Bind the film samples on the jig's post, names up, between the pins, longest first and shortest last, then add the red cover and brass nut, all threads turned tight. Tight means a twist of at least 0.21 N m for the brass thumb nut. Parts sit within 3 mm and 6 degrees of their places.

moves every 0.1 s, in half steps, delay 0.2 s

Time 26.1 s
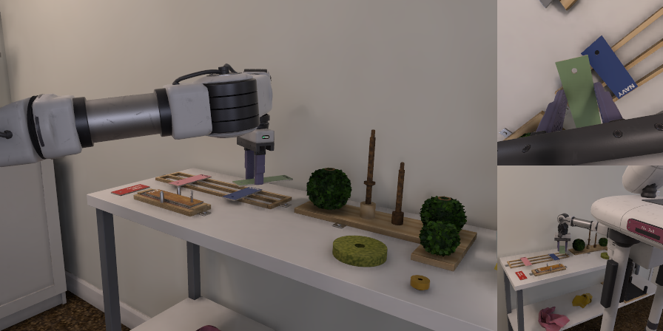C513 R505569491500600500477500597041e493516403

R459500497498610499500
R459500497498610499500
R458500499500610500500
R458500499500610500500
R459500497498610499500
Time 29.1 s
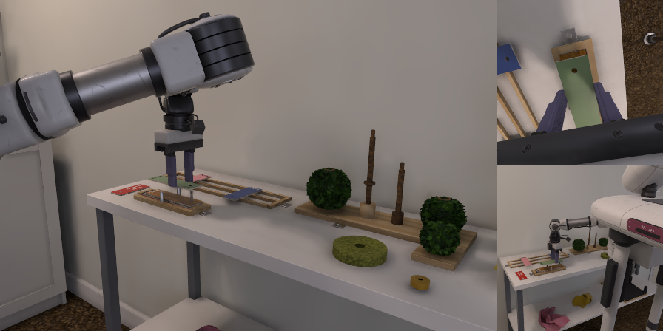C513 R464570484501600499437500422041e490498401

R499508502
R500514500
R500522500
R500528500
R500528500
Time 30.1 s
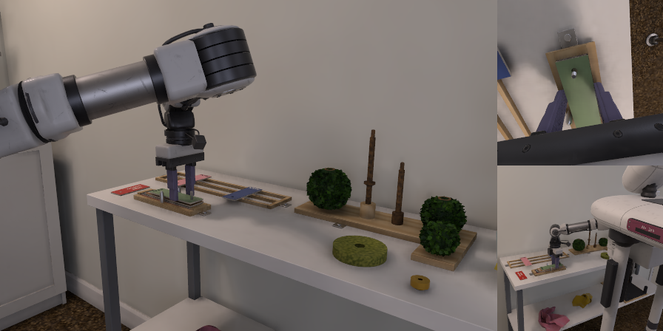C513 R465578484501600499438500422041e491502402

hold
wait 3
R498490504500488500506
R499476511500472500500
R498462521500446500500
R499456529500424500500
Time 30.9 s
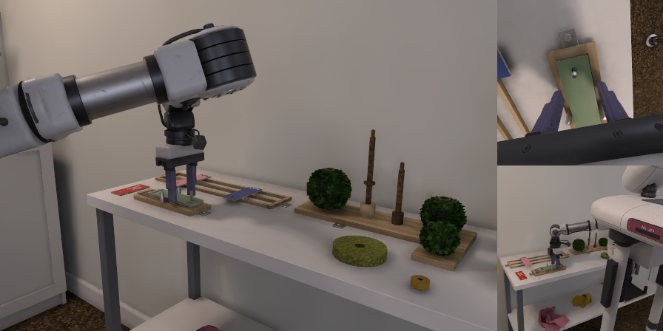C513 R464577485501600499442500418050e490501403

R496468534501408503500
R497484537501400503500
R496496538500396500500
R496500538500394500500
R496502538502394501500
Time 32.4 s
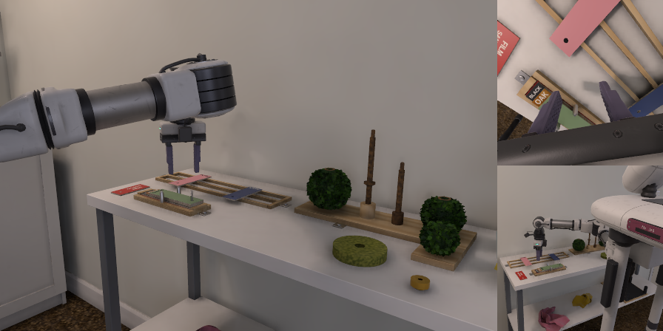C513 R462569513500600500587500548056e482513428

R497500537501394503500
R497500537500394500500
R496500538500396500500
R496500538500396500500
R497500537502396501500
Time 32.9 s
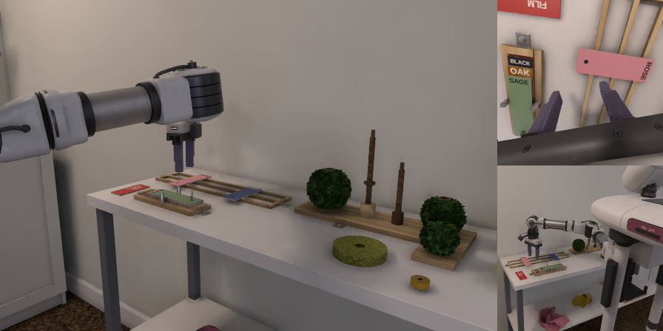C513 R461569523500600500511500599056e476515437

R496500534502402501500
R497500532502412501500
R497500523500434500500
R499500515500458500500
R499500506500480500500
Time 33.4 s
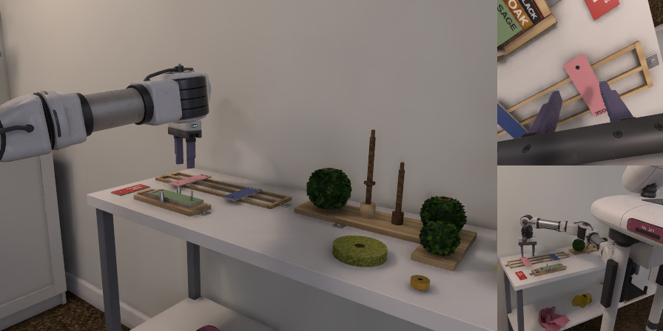C513 R461569532500600500431500573056e469517444

hold
hold
hold
R502516501501500498497
R502532501
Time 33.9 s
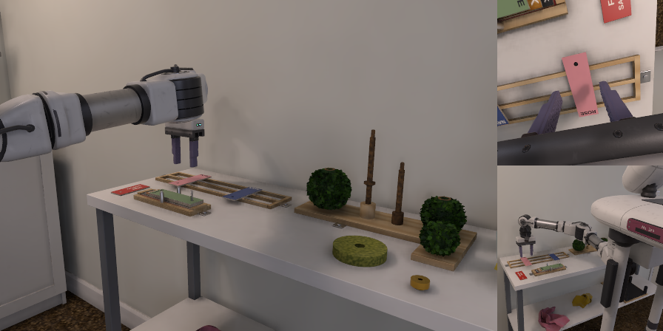C513 R460569534500600500422500563056e468517445

R502546501500500500500
R501546503
R501538503
R500524500
R500512500
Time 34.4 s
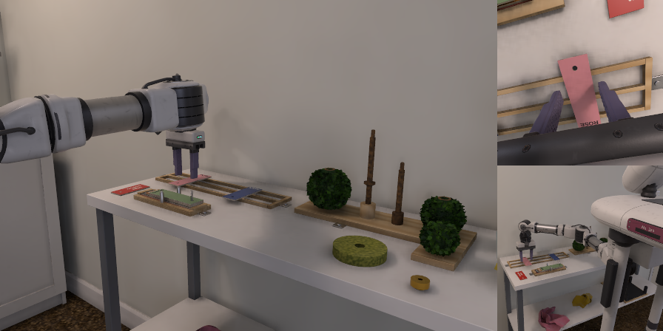C513 R461579534500600500422500563053e469522445

R500508500500500500460
R500506500500500500460
R500504500500500500460
R500504500500500500490
R500504500500500500490
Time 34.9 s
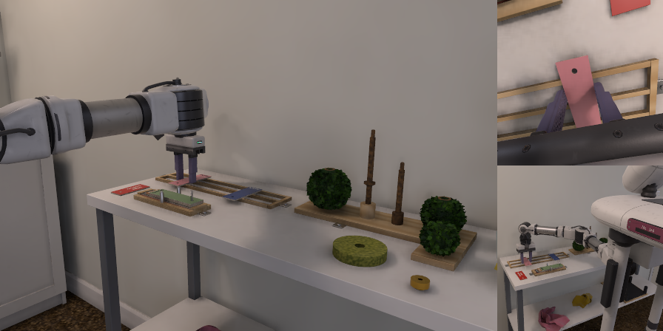C513 R461581534500600500422500563041e469522445

R500504500500500500490
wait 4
R501490498500504500500
R502472496500510500500
R501450489500530500500
R500440482500554500500
R500456473500578500500
R500480469498596499500
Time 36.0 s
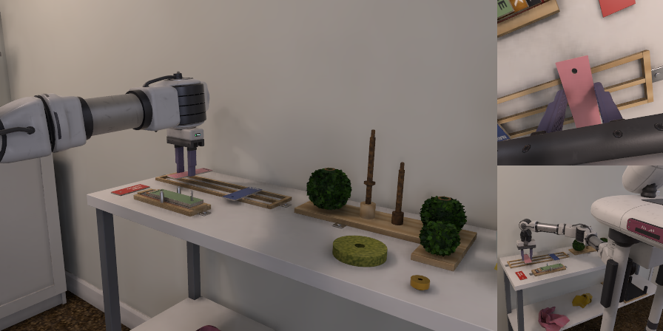C513 R461572532500600500438500578041e470518443

R500494464498606499500e525500472
R500498464500610500500e527500469
R500500464500610500500e526496466
R500500464498610499500e522494471
R500500464498610499500
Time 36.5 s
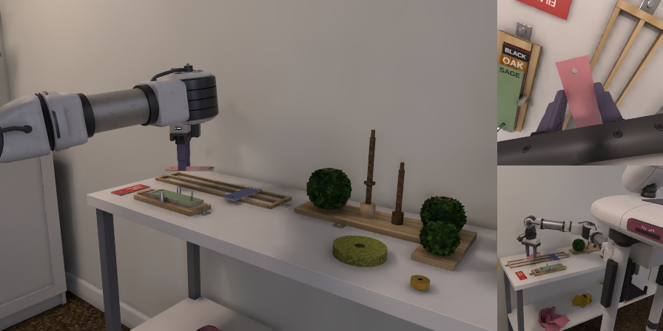C513 R461569523500600500527500596041e477516435

R500500464499610497500
R500500464501610498500
R501500462500610500500
R501500462500610500500
R500500464498608499500
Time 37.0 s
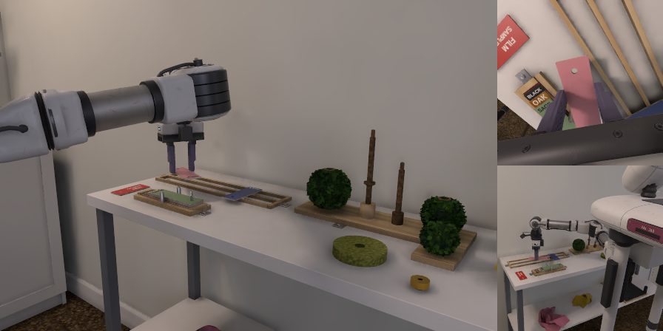C513 R461569513500600500596500529041e483513427

R500498464498608499500
R500498464500610500500
R500500464500610500500
R500500464498610499500
R501500462498610499500
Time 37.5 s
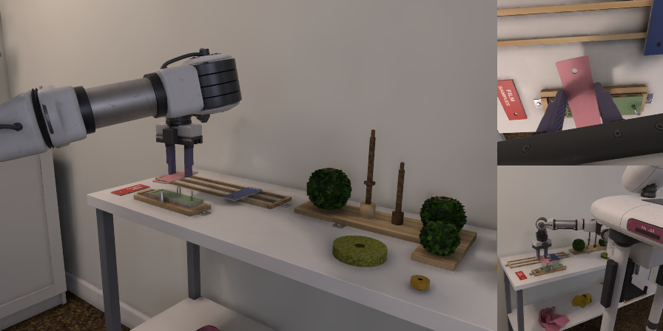C513 R461569504500600501576500435041e486509418

R500500464498610499500
R500498464500610500500e509484469
R502500465500608500500
R502500465498602499500
R500500469498592499500
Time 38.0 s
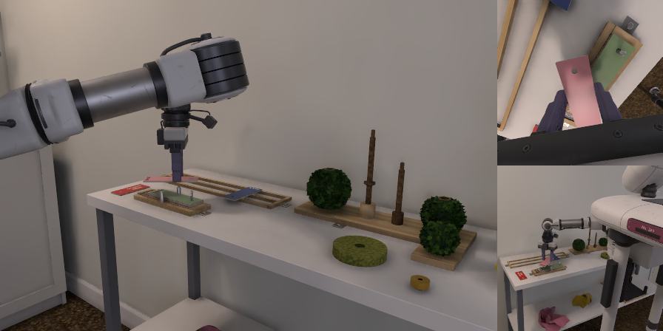C513 R461569494500600500487500401041e489503410

R500500478500568500500
R500498487500542500500
R500500496500520500500
hold
R500500500
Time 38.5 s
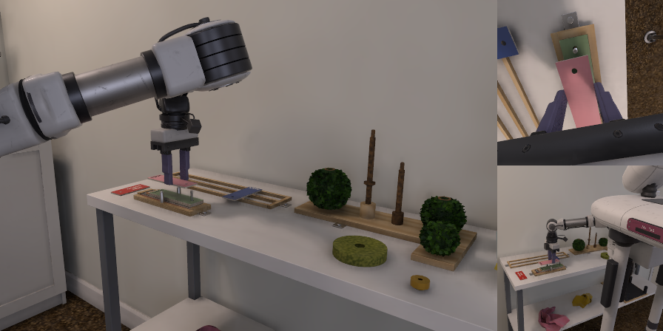C513 R461569489500600500438500422041e489499405

R500498500500500500500
R501500498
R507500490
R514502485498500499500
R516500481
R516502481498500499500
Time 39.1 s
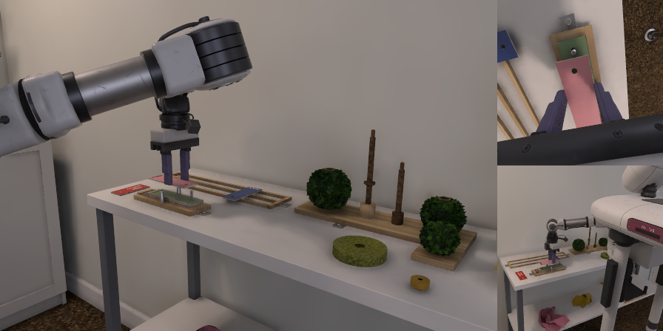C513 R462570488500600500437500422041e490499404

R511502488
R504504496
R500506500
R500510500
R500522500
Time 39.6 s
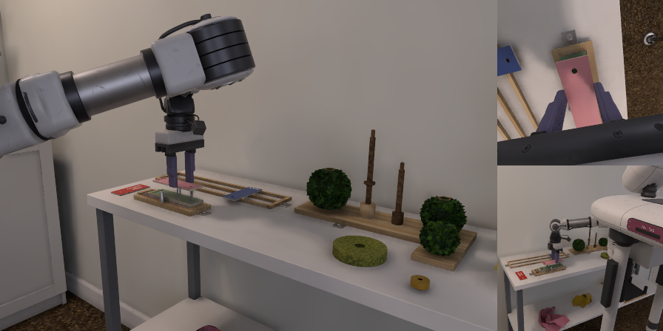C513 R464570484501600499437500422041e490499401

R500532500
R500530500
R498520499500500500510
R498510499500500500509
hold
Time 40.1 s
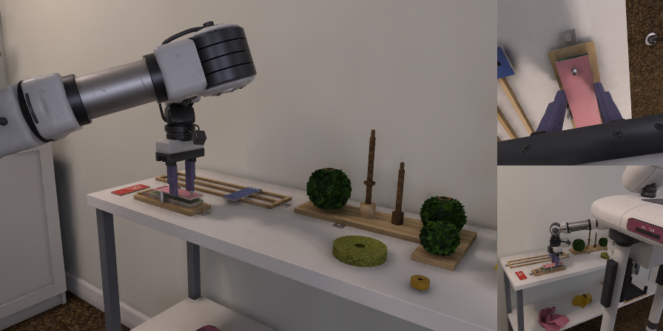C513 R464576484501600499437500422041e491502402

hold
hold
hold
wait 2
R502490501500496500506
R504478502500490500500
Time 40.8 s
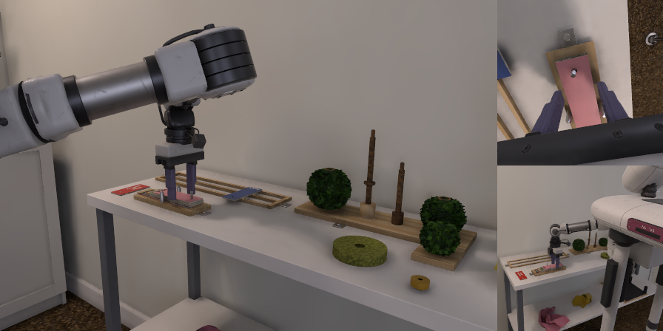C513 R464577484501600499437500422050e491502402

R509466504500470500500
R514462507500446500500
R521472513500422500500
R525486513502404501500e506524501
R527496513501394503500e508532502
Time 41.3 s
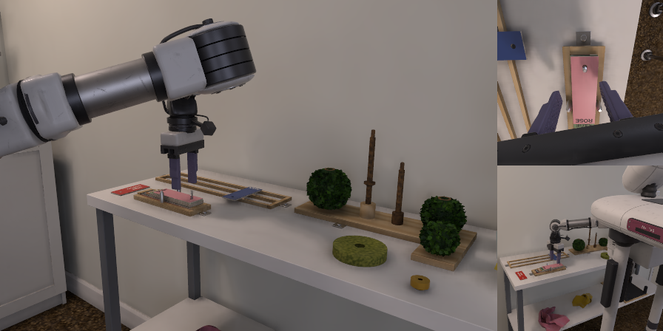C513 R467569486501600499470500405056e491501401

R529500514502390501500e506528501
R528500516502390501500e504524506
R528500516500390500500e503524508
R529502514500390500500
R526502515502390501500
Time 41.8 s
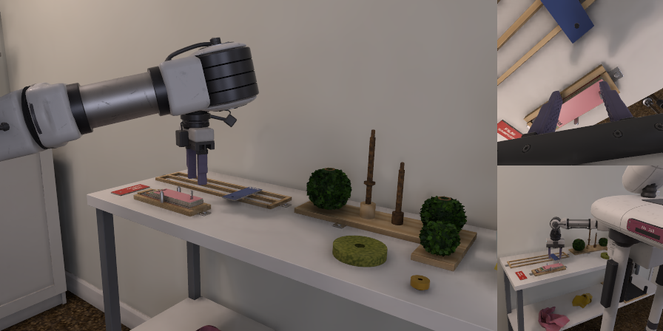C513 R475569490501600500563500423056e492508402

R527500513502390501500
R529500514500390500500
R529500514500390500500
R529500514500390500500
R529500514502390501500
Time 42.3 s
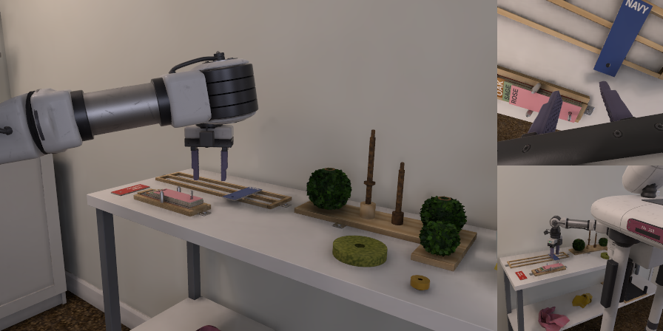C513 R482569493500600500599500512056e492513405

R526500515502390501500
R526500515500390500500
R529500514500390500500
R529500514500390500500
R529502514500388500500
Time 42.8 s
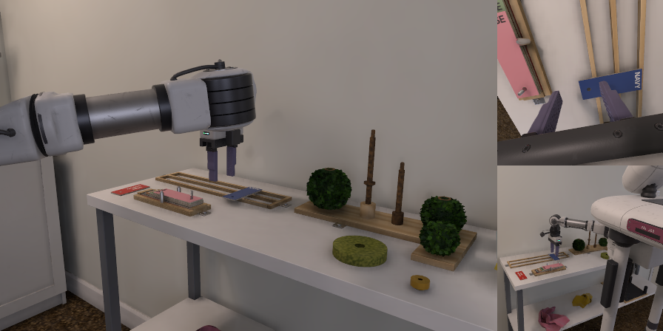C513 R489569497500600500543500590056e491515408

R529500514502388501500
R527500513502392501500
R525500513500398500500
R523500512500408500500
R518500509500432500500
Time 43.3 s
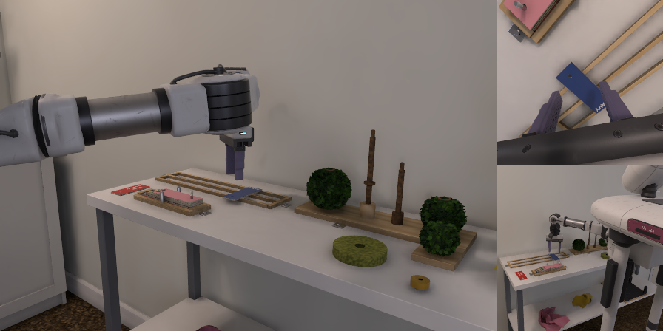C513 R497569501500600500449500586056e490517412

R510500507502456501500
R504500504500478500500
R502500501
R500500500501500498500
hold
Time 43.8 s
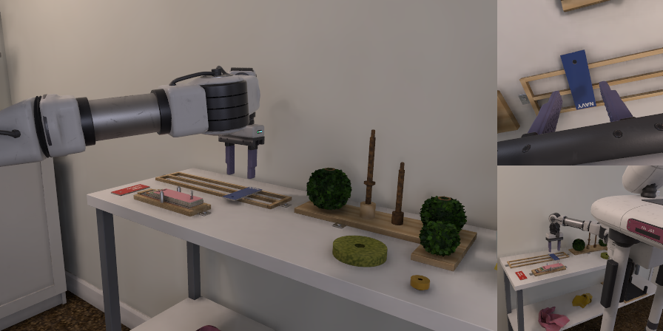C513 R499569502500600500421500561056e489517414

hold
R501516498500500500497
R501532498
R499546497
R499548497
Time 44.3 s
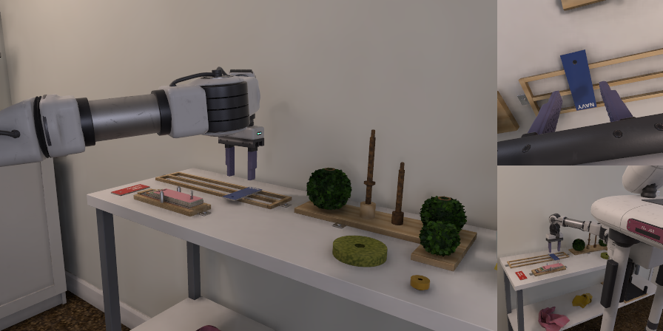C513 R500572502500600500421500562056e490519414

R501538498
R501524498
R500514500
R500508500500502500460
R500504500500500500460
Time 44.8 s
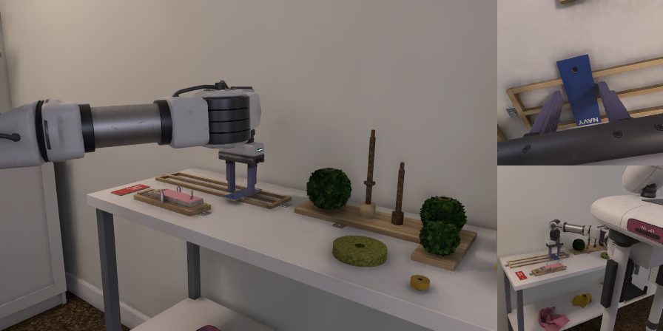C513 R500581502500600500421500562053e490523413

R500504500500500500460
R500504500500500500490
R500504500500500500490
R500504500500500500490
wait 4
R498488499500504500500
R496472500500510500500
R492450498500530500500
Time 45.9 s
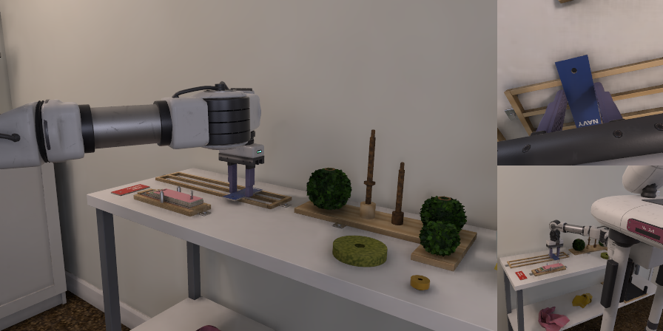C513 R500581502500600500422500562041e490523413

R487442495500552500500
R479454492500578500500
R471478490500598500500
R470494489498608499500e504500488
R470500489498610499500e504502488
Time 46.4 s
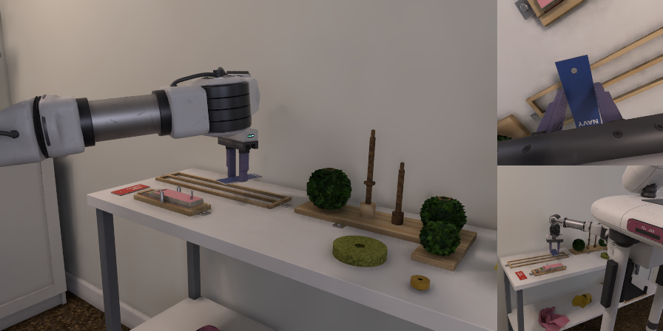C513 R496570500500600501458500591041e491517411

R470500489500608500500
R470498489500608500500
R470500489500610500500
R470502489498610499500
R470500489498610499500
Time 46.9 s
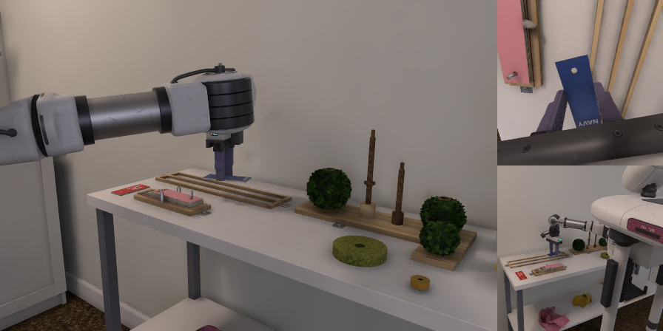C513 R488569498500600500553500585041e491516409

R470498489500610500500
R468498488500610500500
R468500488500610500500
R470500489498610499500
R470500489498610499500
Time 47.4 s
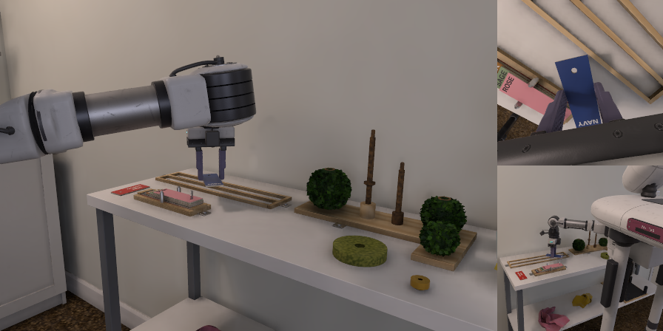C513 R479569495500600500600500501041e492512407

R470500489498610499500
R470500489500610500500e499486493
R470498489500610500500e499486493
R470500489498610499500e497482496
R470500489498610499500e496480500
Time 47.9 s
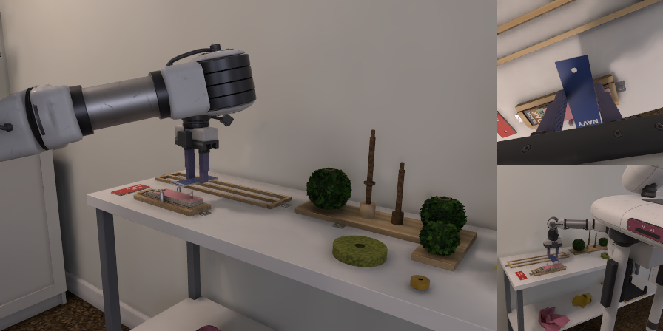C513 R471569492500600500554500416041e491508405

R470500489498610499500e495480502
R471500490500604500500
R473498491500592500500
R481500493500568500500
R488500496498544499500
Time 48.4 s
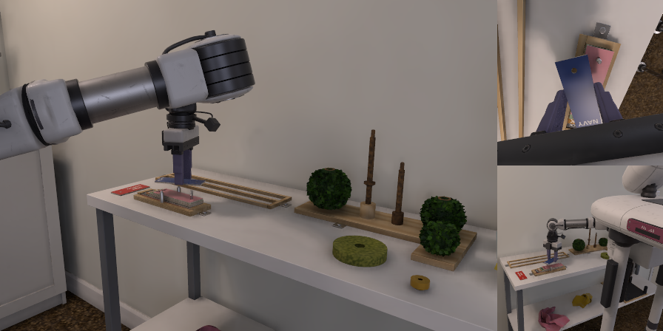C513 R463569489500600500461500408041e490502405

R494500499498522499500
hold
hold
hold
R508500493
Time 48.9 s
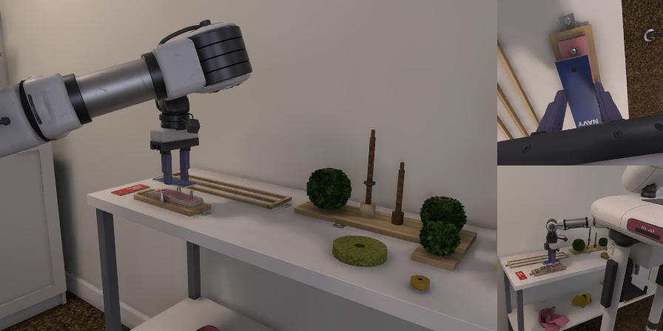C513 R461569489500600500437500422041e489500405

R515502483
R517502479499500497500
R516502481497502496500
R510502489
R504504496
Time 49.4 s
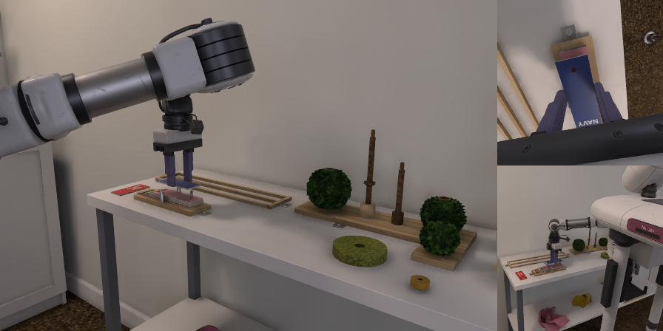C513 R464570485502600499437500423041e490499402

R500506500
R500510500
R500520500
R500528500
R500526500
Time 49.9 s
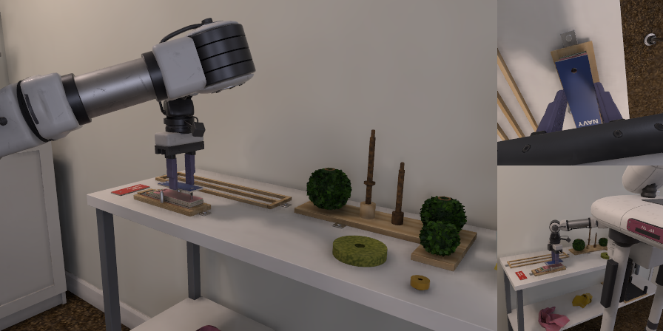C513 R464572484502600498436500423041e490500402

R500518500500500500510
R500512500500500500509
hold
hold
hold
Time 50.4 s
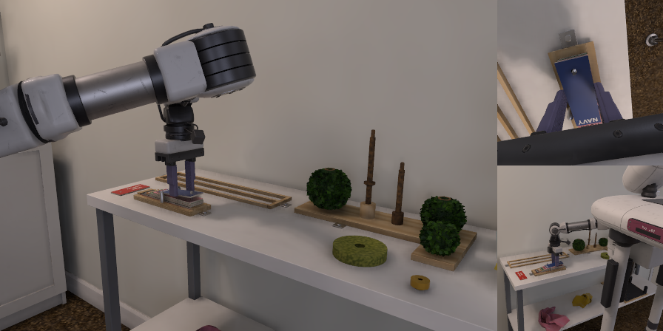C513 R465576484502600498436500423051e491502402

hold
hold
hold
R500498500499500497503
R501496498496500494500
R501494498495500493500
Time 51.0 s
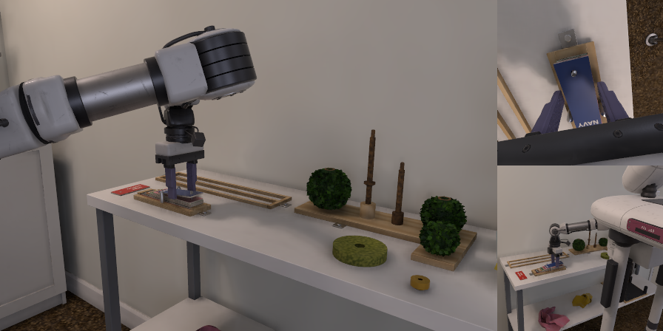C513 R465576484502600498436500423050e491502403

R503494499494500495500
hold
hold
hold
R500498500500500500460
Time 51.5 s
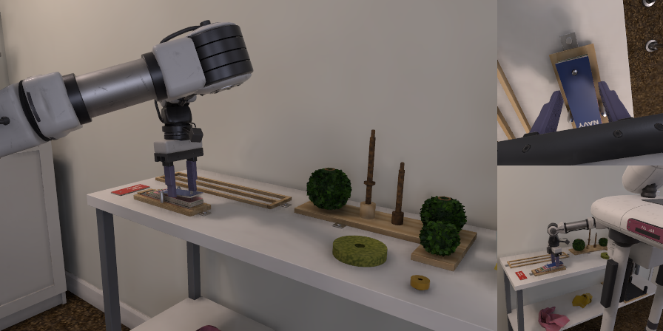C513 R465575484506600494436500423053e489500405

R500500500500500500460
R500502500500500500460
hold
R500500500500500500460
R500500500500500500490
R500500500500500500490
R500500500500500500490
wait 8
R500500500503500504500
R500500500505500507500
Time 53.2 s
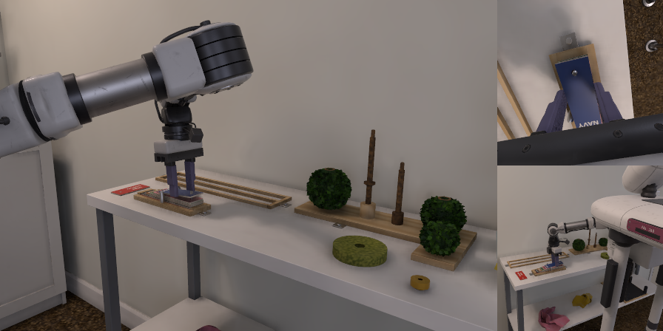C513 R465575484506600494436500423041e489500405

R498500499509500509500
R498500499507500508500
R500500500504498504500
R500500500
R500502500
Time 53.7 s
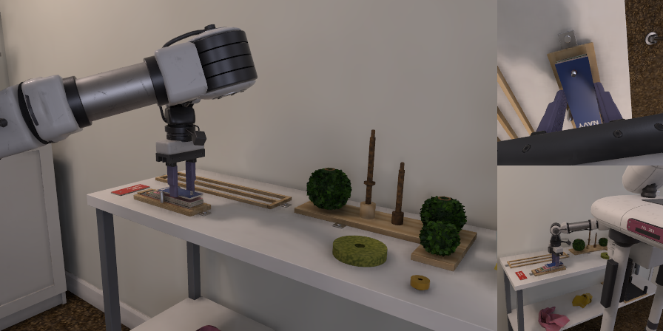C513 R465575484500600500437500422041e491502401

R500504500
R500506500
R500506500500500500510
R500504500500500500509
hold
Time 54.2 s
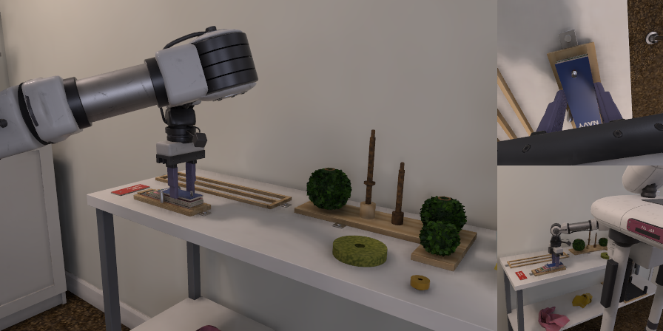C513 R465577484500600500437500422041e491503401

hold
hold
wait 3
R498494499500498500506
R497486501500490500500
R492476507499470502500
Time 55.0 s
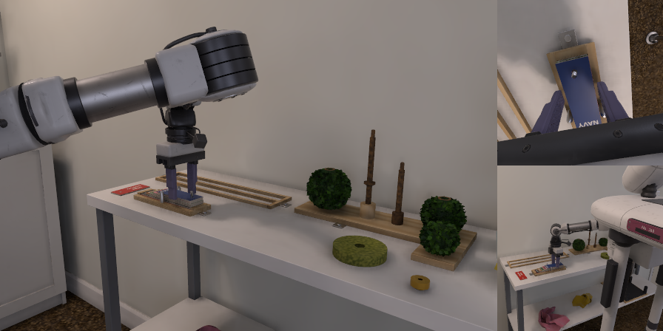C513 R465577484500600500437500422050e491503401

R484472514499446502500
R476480521502420501500e497514523
R471490526502402501500
R470498529500394500500
R468500529500392500500
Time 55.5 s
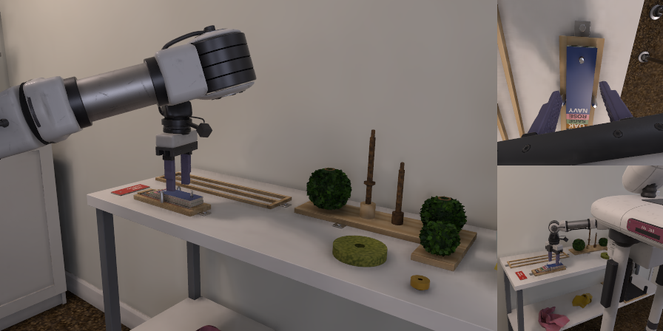C513 R461571487500600500479500402056e491505405

R468500529502390501500
R468500529502390501500
R468500529500390500500
R468500529500390500500
R468500529501390503500
